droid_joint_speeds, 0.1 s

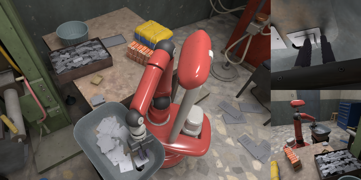R joints -115 -9 -36 124 23 50 -70, 74 378 74, -33 33 -89, -70 -71 0, 20. Torso joints 149. Camera 49 668 946, 16 -60 -79, -96 -28 2

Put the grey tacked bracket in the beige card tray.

[0.00, 0.00, 0.00, 0.00, 0.00, 0.00, 0.00, 1.00, 0.000]
